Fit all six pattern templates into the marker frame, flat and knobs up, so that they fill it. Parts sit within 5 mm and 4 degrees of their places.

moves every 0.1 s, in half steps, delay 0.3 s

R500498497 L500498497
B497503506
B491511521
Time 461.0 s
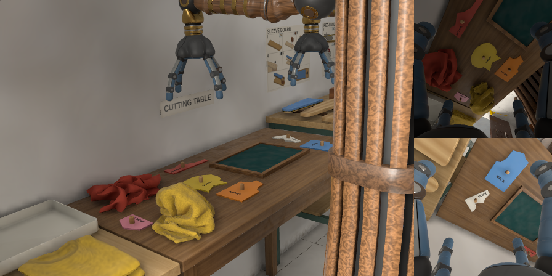C516 R599569693500600500422500438196t500390679i609500679m500609679r391500679e658504607 L486561607500600500578500562195t500610679i610500679m500390679r390500679e567496541

B483520538
B478526547
B478526547
B482521537
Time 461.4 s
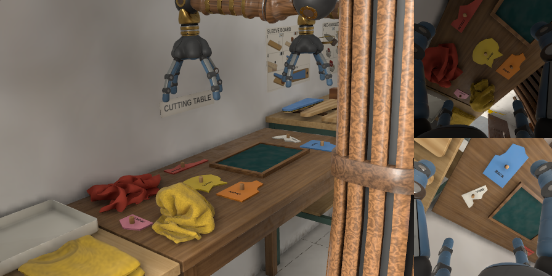C516 R590570691499600499425499434196t500390679i609500679m500609679r391500679e654504606 L481561600500600499575501566195t500610679i610500679m500390679r390500679e565496538

B491511520
hold
hold
hold
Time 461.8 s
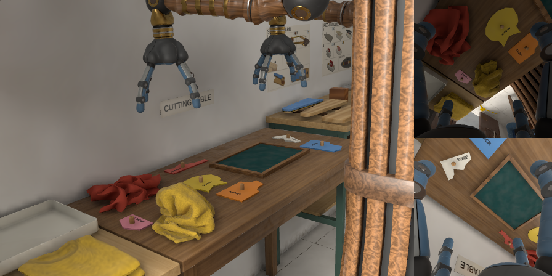C516 R563567675500600500433501426196t500390679i609500679m500609679r391500679e636505601 L465561572500600500567499574195t500610679i610500679m500390679r390500679e557496522

hold
hold
hold
hold
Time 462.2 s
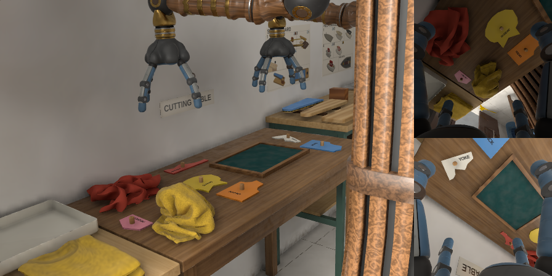C516 R563570678500600499434499425196t500390679i609500679m500609679r391500679e635504602 L466561574500600499566501575195t500610679i610500679m500390679r390500679e556495522

hold
hold
R504500507500506500500t500501500i499500500m500499500r501500500 L497498481
R506498510500514500500t500507500i494500500m500494500r506500500 L492494457
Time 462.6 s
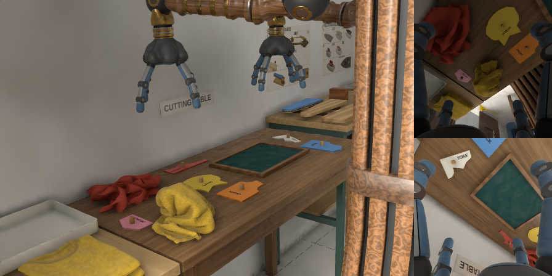C516 R562568675500600500434500425196t500390679i609500679m500609679r391500679e635505601 L465561571500600500566500575195t500610679i610500679m500390679r390500679e557496521

R512496514500520500500t500512500i488500500m500488500r512500500 L487492435
R515498521500526500500t500511500i489500500m500489500r511500500 L484490419
R518500530502530499500t500508500i489500500m500489500r511500500 L481490403
R517504533502534499500t500505500i489500500m500489500r511500500 L480488399e499518477
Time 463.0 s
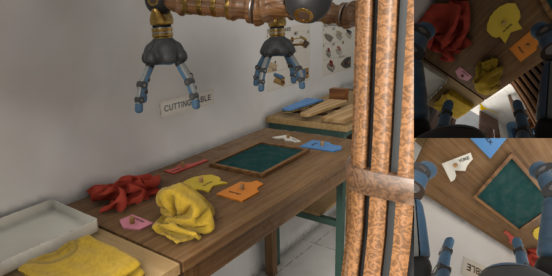C516 R563569679500600499429499430191t500395679i605500679m500605679r395500679e635504602 L465560567500600500566500575195t500610679i610500679m500390679r390500679e557497519

R519506531501534502500t500505500i489500500m500489500r511500500 L478488398e508492506
R519508531501534502500t500506500i489500500m500489500r511500500 L480490396e512470532
R518508530502534499500t500507500i489500500m500489500r511500500 L481490398e501478526
R516508528502534499500t500508500i489500500m500489500r511500500 L480488396e492480525
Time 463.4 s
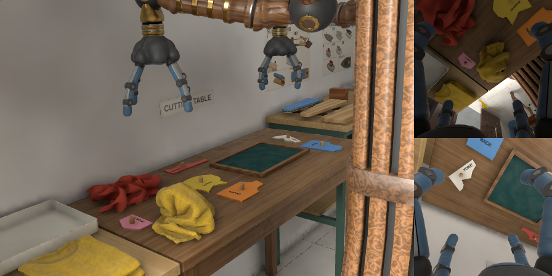C516 R567570686500600499414500450165t500406679i590500679m500590679r410500679e632503604 L460558546499600501566500575195t500610679i610500679m500390679r390500679e558502513

R514510525503534500500t500508500i489500500m500489500r511500500 L477488393e483486523
R514512522503536500500t500509500i489500500m500489500r511500500 L477490393e477484528
R513512521502536499500t500509500i489500500m500489500r511500500 L477490393e468490524
R513512521502534499500t500509500i488500500m500488500r512500500 L480488396e461486531
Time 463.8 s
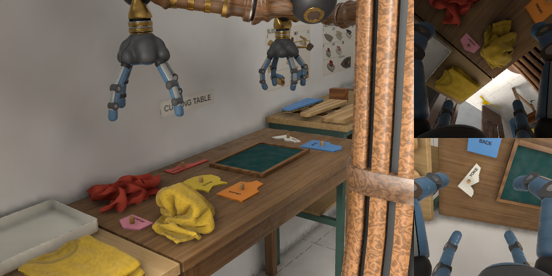C516 R571572693500600499403500474143t500415679i577500679m500577679r423500679e630502606 L456555523500600501566499575195t500610679i610500679m500390679r390500679e559497518

R513514521502534499500t500509500i488500500m500488500r512500500 L477488396e450480540
R511516519501534502500t500510500i488500500m500488500r512500500 L479490395e439488531
R510518515501534502500t500512500i487500500m500487500r513500500 L479490395e431492524
R508518512502534499500t500512500i487500500m500487500r513500500 L479488395e423492524
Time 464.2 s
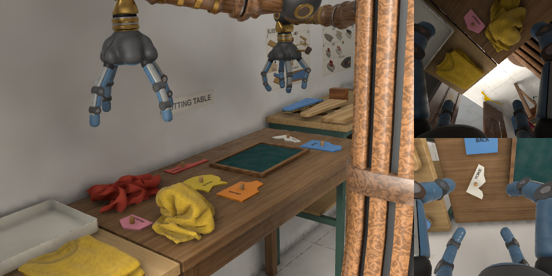C516 R574576698500600499400500502118t500426679i564500679m500564679r436500679e627502608 L451553500500600501566500575195t500610679i610500679m500390679r390500679e552495523

R508518512502534499500t500512500i487500500m500487500r513500500 L479488395e410482530
R508520509502534499500t500513500i487500500m500487500r513500500 L479490395e397476530
R505518506502530499500t500513499i487500499m500487499r513500499 L478490398e400498503
R504516502501524502500t500513499i486500499m500487499r514500499 L479488395
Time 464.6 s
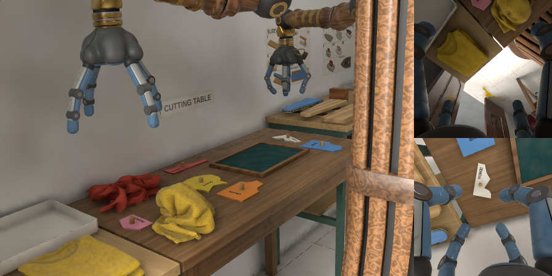C516 R576581703500600499404500529089t500441679i549500679m500549679r451500679e624501610 L446550477500600500567500575195t500610679i610500679m500390679r390500679e536493529

R503510500501518502500t500513500i487500500m500487500r513500500 L480488393
R502504499502512499500t500511500i495500500m500495500r505500500 L480490396
R500500497502506499500t500511500i495500500m500495500r505500500 L482490408e416510466
Rt500506500i498500499m500498499r502500499 L485492424e411478492
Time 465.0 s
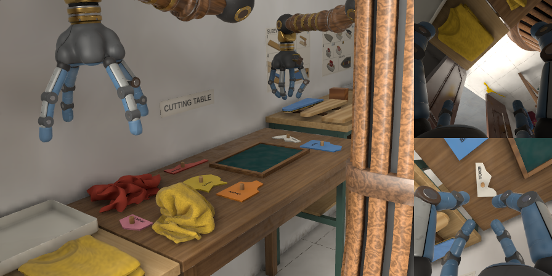C516 R577585705500600499413500549057t500457679i533500679m500533679r467500679e621502610 L441548454500600500566500575195t500610679i610500679m500390679r390500679e513494529

Rt500502498i491500497m500492497r509500497 L489496447e424466504
R502498499t500502500i498500500m500498500r502500500 L493496464e446468507
Rt500504501 L497496481e472480508
Rt500503501
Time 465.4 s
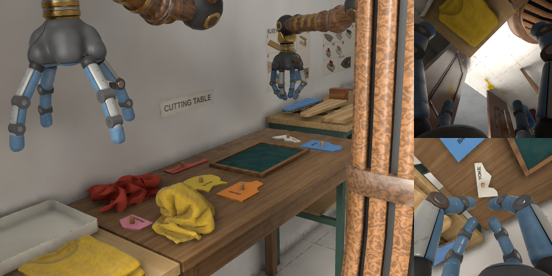C516 R577586704500600500415500552039t500469679i527500679m500527679r473500679e620501610 L438546435500600501566499575195t500610679i610500679m500390679r390500679e494497521

Rt500502500 L500500497
Rt500502500i501500500
Rt500502500
hold
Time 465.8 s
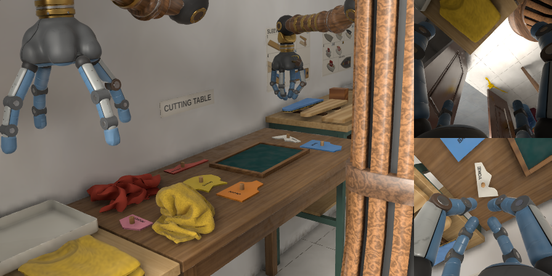C516 R577586705500600500415500552034t500472679i525500679m500526679r475500679e620502610 L437546432500600500566500575195t500610679i610500679m500390679r390500679e486493521

R499496496 L499500496
R499494493 L499500493
hold
hold
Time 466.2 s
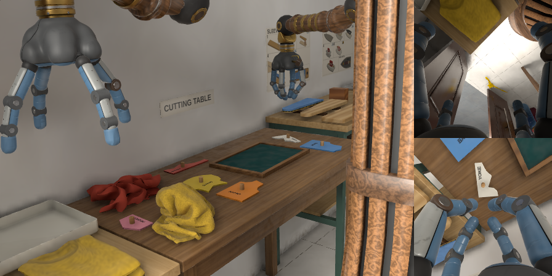C516 R577586705500600500415500552032t500474679i526500679m500526679r475500679e620502610 L437546432500600500566500575195t500610679i610500679m500390679r390500679e486493521

hold
R499498498 L500502497
R499506498e497504505 L500510497e503506503
R500520497e497518505 L500524497e501520502
R502534496e497532505 L500538497e501534502
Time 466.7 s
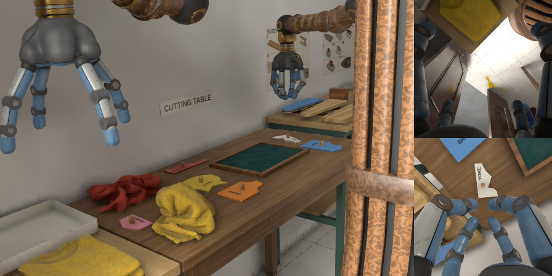C516 R577586704500600500415500552032t500474679i526500679m500526679r475500679e620502610 L437546432500600500566500575195t500610679i610500679m500390679r390500679e485493521

R500544497e495538504 L500548497e504540502
R500546497e494538505 L500548497e504542502
R500544497e494538505 L500544497e503540503
R500540497e495538504 L500544497e503540503
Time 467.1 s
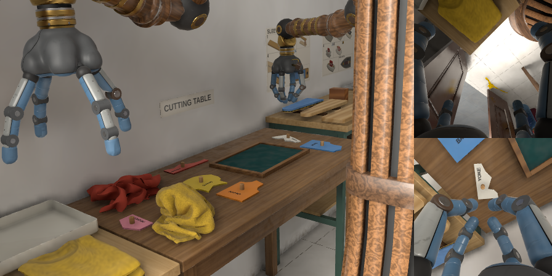C516 R577589704500600500415500552032t500474679i526500679m500526679r475500679e620506610 L437550432500600500566500575195t500610679i610500679m500390679r390500679e486498521

R500536497e497538503 L500540497e501540502
R500534497e497538503 L500538497e501538502
R502536496e495538504 L500540497e500538503
R500538497e495538504 L500540497e501538502
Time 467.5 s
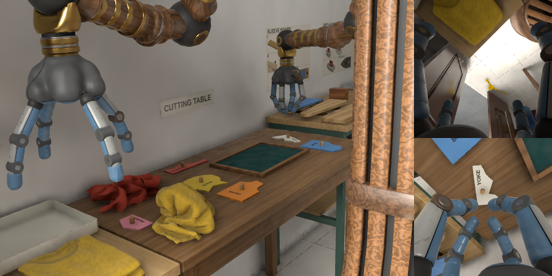C516 R577601704500600500415500552032t500474679i526500679m500526679r475500679e620516610 L437562432500600500566500575195t500610679i610500679m500390679r390500679e486507521

R500532497e498536504 L500534497e498538501
R500518497e501530504 L500522497e497532503
hold
R500498497
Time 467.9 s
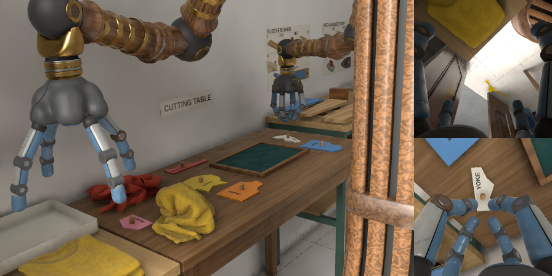C516 R577610704500600500415500552032t500474679i526500679m500526679r475500679e620525610 L437570432500600500566500575195t500610679i610500679m500390679r390500679e486516521

hold
hold
hold
R500512497
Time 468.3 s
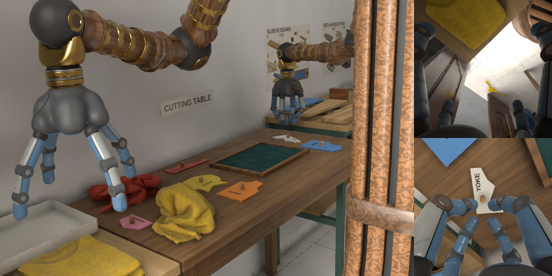C516 R577613704500600500415500552032t500474679i526500679m500526679r475500679e621529610 L437573432500600500566500575195t500610679i610500679m500390679r390500679e485521521

R500528494
R500538494
R500540497
R500536497
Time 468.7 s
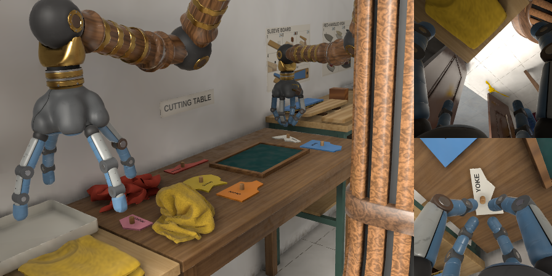C516 R577615704500600500415500552032t500474679i526500679m500526679r475500679e620529610 L437573432500600500566500575195t500610679i610500679m500390679r390500679e485521521

R500530497
R500520497
R500510497
hold
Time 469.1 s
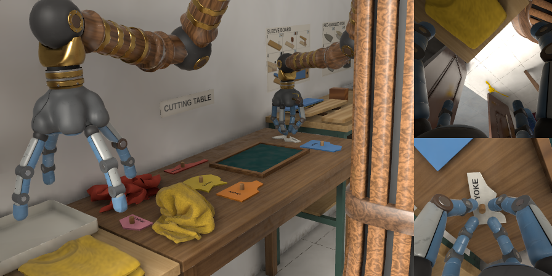C516 R577624704500600499415500552032t500474679i526500679m500526679r475500679e617529611 L437573432500600500566500575195t500610679i610500679m500390679r390500679e485521521

hold
R500498497t500503500i498500500m500497500r503500500
Rt500505500i495500500m500495500r505500500
Rt500505500m500495500r505500500
Rt500505500i495500500m500495500r505500500
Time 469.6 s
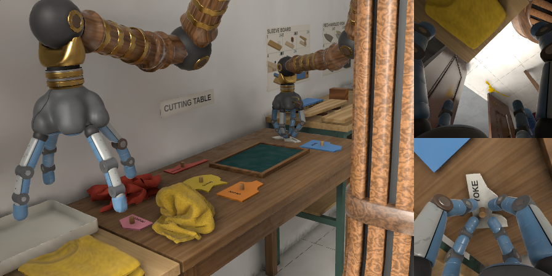C516 R577627704500600500415500552032t500474679i526500679m500526679r475500679e616529611 L437573432500600500566500575195t500610679i610500679m500390679r390500679e485521521

Rt500505500i495500500m500495500r505500500
Rt500505500i495500500m500495500r505500500
Rt500505500i495500500m500494500r506500500
Rt500505500i494500500m500494500r506500500
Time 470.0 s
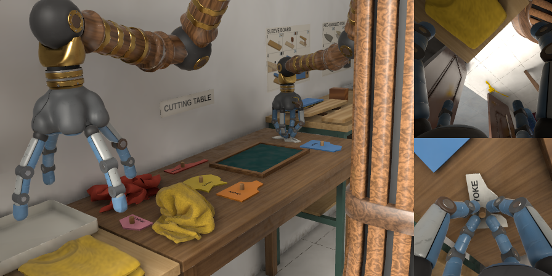C516 R577627704500600500415500552022t500480679i521500679m500521679r480500679e616529611 L437573432500600500566500575195t500610679i610500679m500390679r390500679e486521521

Rt500505500i494500500m500494500r506500500
Rt500502499i498500499m500497498r503500498
Rt500507495i491500494m500490493r511500493
Rt500512492i483500489m500482488r518500488
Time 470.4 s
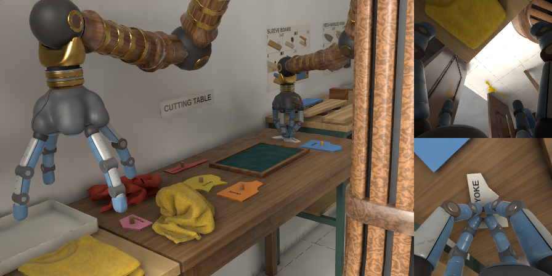C516 R577627704500600500415500552011t500485680i516500679m500516680r485500680e616529611 L437573432500600500566500575195t500610679i610500679m500390679r390500679e485521521

Rt500515491i479500486m500478486r523500486
Ri480500487r522500487
hold
R502488496t500510494i486500492m500485491r515500491
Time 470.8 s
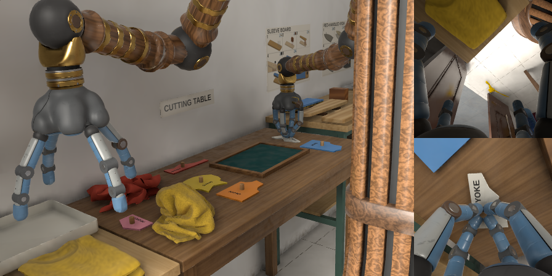C516 R577627704500600500415500552009t500486679i514500679m500514679r486500679e616529611 L437573432500600500566500575195t500610679i610500679m500390679r390500679e486521521

R500478497
R500464497
R500454497
R500458497i485500491m500484491r517500490
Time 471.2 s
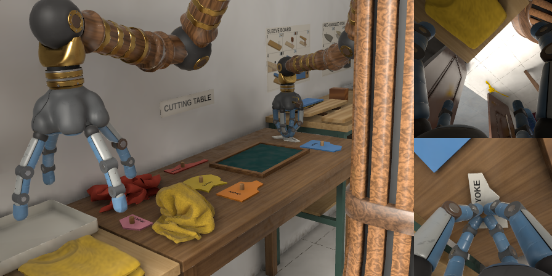C516 R577626704500600500415500552008t500487679i514500678m500514679r486500679e616530610 L437573432500600500566500575195t500610679i610500679m500390679r390500679e485521521

R499472496t500512493i483500490m500482489r519500489
R499486496t500511494i485500491m500484491r517500490
R500494497t500510495i486500492m500485492r516500491
hold
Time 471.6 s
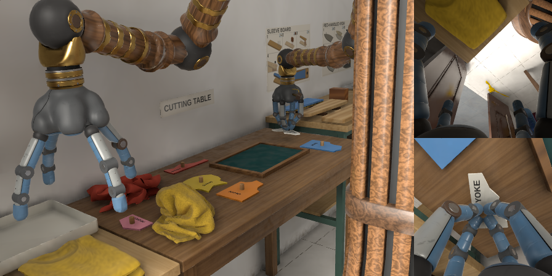C516 R577619704500600500415500552008t500486679i514500678m500514679r486500679e619530609 L437573432500600500566500575195t500610679i610500679m500390679r390500679e486521521

hold
R494494490500494500500
R484490482500486500500
R478488474500478500500e505504493
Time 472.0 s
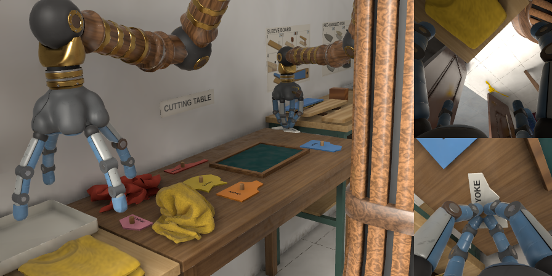C516 R577617704500600500415500552009t500486679i514500679m500514679r486500679e619530609 L437573432500600500566500575195t500610679i610500679m500390679r390500679e486521521

R473486468500474500500e508506491
R466484460500468500500
R462484456500464500500t500510494i486499492
R462486456498464501500i485499491m500483490r517500490
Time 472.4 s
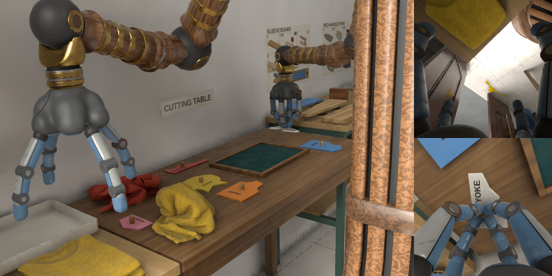C516 R573615701500600500410500543009t500486679i514500679m500514679r486500679e620531608 L437573432500600500566500575195t500610679i610500679m500390679r390500679e485521521

R461488457498464501500t500512493i483499490m500481489r519500489
R461488457500464500500t500513492i481500489m500480488r521500487
R461488457500464500500t500514492i480500488m500479487
R460488456498464501500
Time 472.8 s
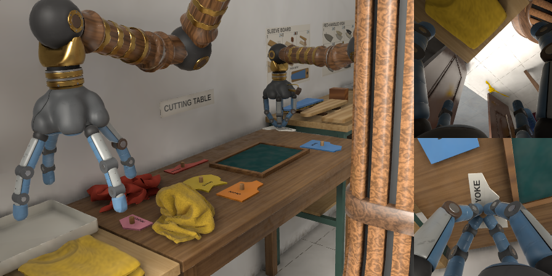C516 R565612692500600500402500518008t500486679i514500679m500514679r486500679e621535603 L437573432500600500566500575195t500610679i610500679m500390679r390500679e485521521

R461490454497464500500e499500498
R461492454500464500500e498498501
R461492457500464500500
R461494457500464500500t500513492i482499489m500481488r520500488
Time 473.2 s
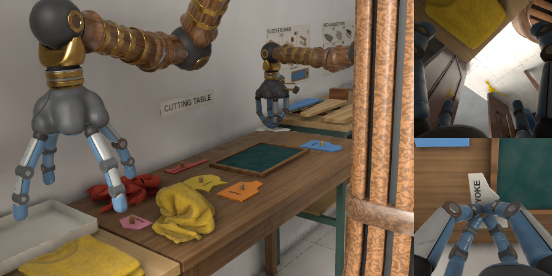C516 R556610683500600500401500490008t500487679i514500678m500514679r486500679e621537600 L437573432500600500566500575195t500610679i610500679m500390679r390500679e486521521

R460496456500464500500t500514492i480499488m500479487r522500487
R461498454498466501500
R462498456498466501500
R461498457500464500500m499479487
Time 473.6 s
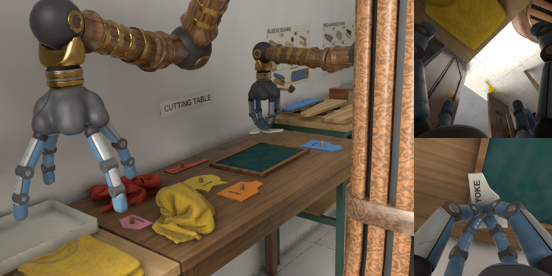C516 R548609673500600500407500462008t500487679i514500678m500514679r486500679e621538599 L437573432500600500566500575195t500610679i610500679m500390679r390500679e486520521

R460500456500464500500
R461500454498464501500
R461502454498464501500
R460504456500464500500e489494515
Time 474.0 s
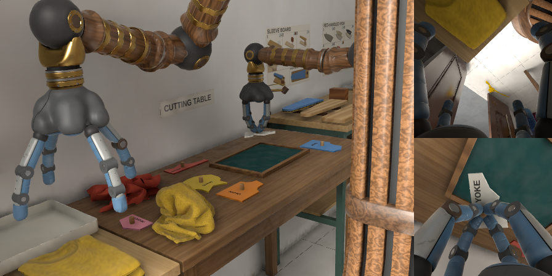C516 R539609664500600500421500438008t500487679i514500678m500514679r487500679e620538598 L437573432500600500566500575195t500610679i610500679m500390679r390500679e486520521

R460504456500464500500
R461504457500464500500
R461506457498464501500 L500500497
R462508456498464501500
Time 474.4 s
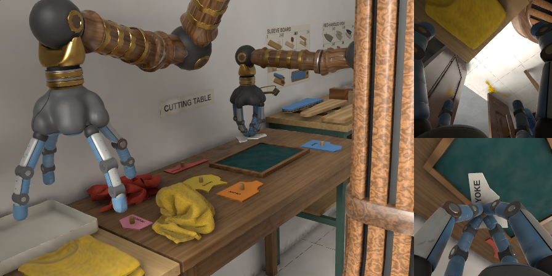C516 R530610654500600500442500419008t500487679i514500678m500514679r487500679e618538599 L437573432500600500566500575195t500610679i610500679m500390679r390500679e486521521

R462510456500464500500
R462512456500464500500
R462510459501466502500
R466510463500470503500
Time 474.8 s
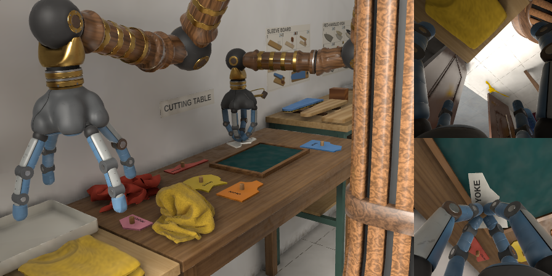C516 R522612646500600500463500407008t500487679i514500678m500514679r487500679e615537601 L437573432500600500566500575195t500610679i610500679m500390679r390500679e486521521

R473508468498474501500
R482506476500480500500
R489502483500488500500t500512493i484499491m500482490r519500489
R494500492t500510494i487499492m500485492r516500491
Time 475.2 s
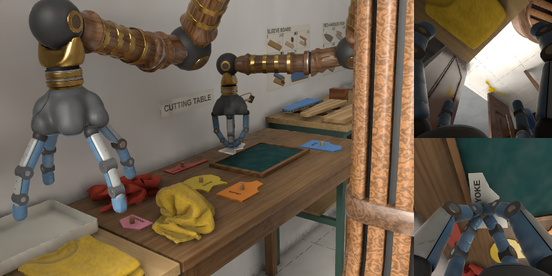C516 R512615636500600500493500400008t500487679i514500678m500514679r487500679e611536603 L437573432500600500566500575195t500610679i610500679m500390679r390500679e486521521

R499498498501498502500
R502498499
hold
hold
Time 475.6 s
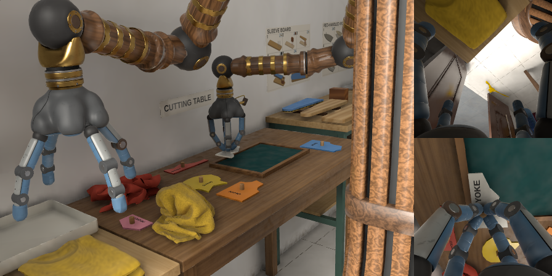C516 R509616632500600500503500400008t500486679i514500679m500514679r486500679e609536604 L437573432500600500566500575195t500610679i610500679m500390679r390500679e486521521

hold
R502498499
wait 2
R502512499
R500524497
R500526497
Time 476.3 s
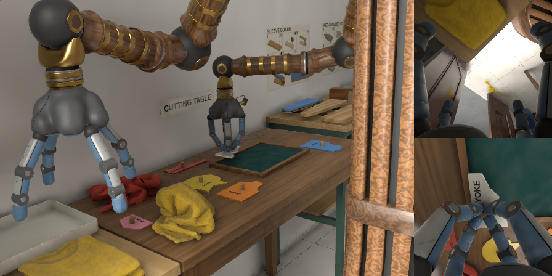C516 R509616633500600500504500400008t500486679i514500678m500514679r486500679e609536604 L437573432500600500566500575195t500610679i610500679m500390679r390500679e486521521

R502522496t500511494i485500492m499484491r517500490
R502516496
R500510497
R502506499
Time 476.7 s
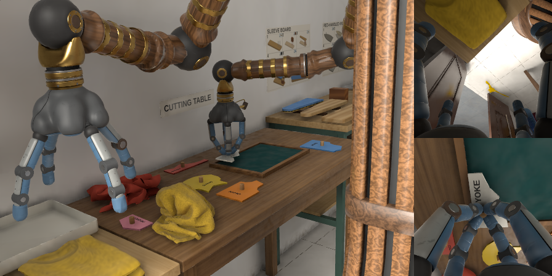C516 R509621633500600500504500400008t500486679i514500678m500514679r486500679e608536603 L437573432500600500566500575195t500610679i610500679m500390679r390500679e486521521

R500506497
R497502497
R493500498
hold
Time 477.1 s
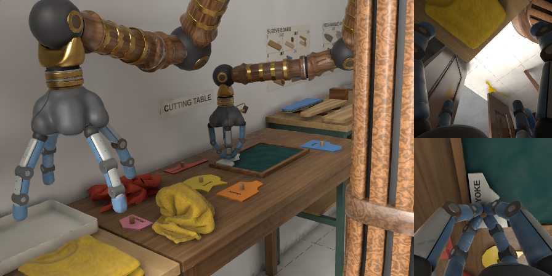C516 R509624633500600500503500400008t500486679i514500679m500514679r486500679e608537602 L437573432500600500566500575195t500610679i610500679m500390679r390500679e486521521

hold
Rt500512493i483500490m499482489r519500488
Rt500510494i486500492m499485491r516500490
Rt500508496i490500494m499489494r512500493
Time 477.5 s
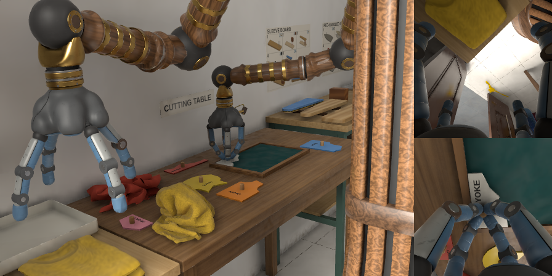C516 R508625633500600500504500400008t500486679i514500679m500514679r487500679e607537602 L437573432500600500566500575195t500610679i610500679m500390679r390500679e486521521

Rt500503499i496500498m500496498r504500498
Rt500499500i501500500m500501500r499500500
Ri501500500m500501500r499500500
Rt500498500i502500500m500502500r498500500
Rt500498500m500502500r498500500
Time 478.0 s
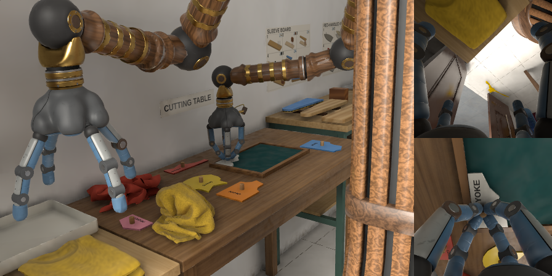C516 R508625633500600500504500400010t500485679i515500679m500515679r486500679e607537602 L437573432500600500566500575195t500610679i610500679m500390679r390500679e486521521

Rt500495499i505500499m500506499r494500499
Rt500491499i510500499m500510499r490500499
Ri508500500m500508500r491500500
hold
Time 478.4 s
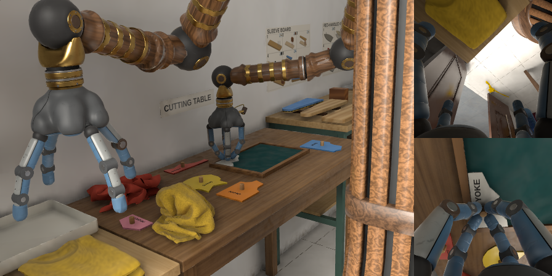C516 R508625632500600500504500400015t500483679i518500679m500517679r484500679e607537602 L437573432500600500566500575195t500610679i610500679m500390679r390500679e486521521

hold
R502496499
R502494499
R502486499
R502476499
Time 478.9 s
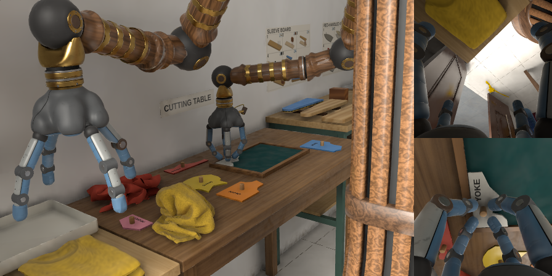C516 R508625632500600500504500400031t500474678i526500679m500525679r474500679e607537602 L437573432500600500566500575195t500610679i610500679m500390679r390500679e486521521

R500464497
R497456497
R479452494
R455454494
